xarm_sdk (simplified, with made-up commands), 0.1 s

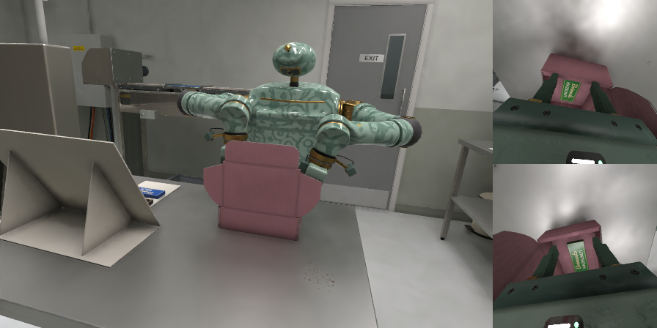R 560 -95 102, 1 0 -100, -100 -2 -1, 65. L 562 101 79, 1 -30 -95, 100 2 0, 62. Base. Camera 1331 143 400, -93 -24 -28, -27 96 4
right.set_servo_cartesian([559.8, -95.3, 102.3, -179.7, -0.1, -88.8])
right.set_gripper_position(504)
left.set_servo_cartesian([562.2, 100.8, 78.8, 179.9, 17.4, 91.1])
left.set_gripper_position(480)
base.move(0.0, 0.0, 0.0)

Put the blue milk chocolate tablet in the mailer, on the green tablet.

right.set_servo_cartesian([555.8, -154.7, 103.8, -180.2, -0.3, -89.3])
left.set_servo_cartesian([562.7, 100.6, 67.8, 179.7, 17.0, 91.2])
